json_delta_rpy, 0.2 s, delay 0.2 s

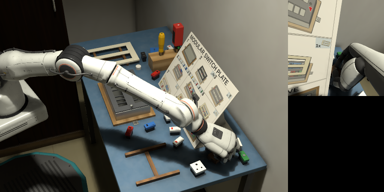R 634 -672 16, 20 8 -98, 55 -83 5, 3, tips 24 49 154, 25 85 157, 9 62 105, -14 57 93, -30 56 84. Base. Camera -160 -1231 1155, 45 59 -67, 79 -61 -1

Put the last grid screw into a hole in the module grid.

{"arm": {"grip": 0.00, "thumb": {"thumb_x": 0.0, "thumb_y": 3.2, "thumb_z": 0.1}, "index": {"index_x": -0.2, "index_y": -3.2, "index_z": 0.1}}}
